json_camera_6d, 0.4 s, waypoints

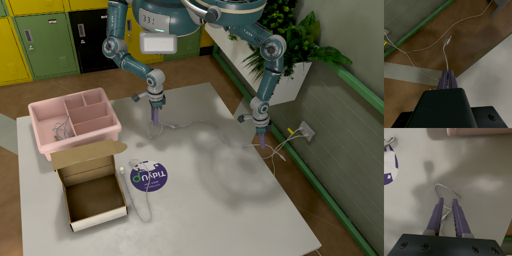R -162 -33 1315, -10 68 72, -34 -71 62, 22. L 311 74 1330, 21 72 66, -19 70 -69, 3. Camera 1762, 10 -68 -72
{"right": {"position": [-0.162, -0.033, 1.315], "rotation": [-0.936, 0.179, -0.303, -0.336, -0.709, 0.620], "gripper": 0.022}, "left": {"position": [0.311, 0.074, 1.330], "rotation": [0.958, -0.018, -0.287, -0.193, 0.698, -0.690], "gripper": 0.003}}

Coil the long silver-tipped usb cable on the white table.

{"right": {"position": [-0.164, -0.025, 1.324], "rotation": [-0.964, -0.249, 0.097, 0.247, -0.688, 0.683], "gripper": 0.022}, "left": {"position": [0.311, 0.074, 1.330], "rotation": [0.958, -0.019, -0.287, -0.193, 0.698, -0.690], "gripper": 0.000}}
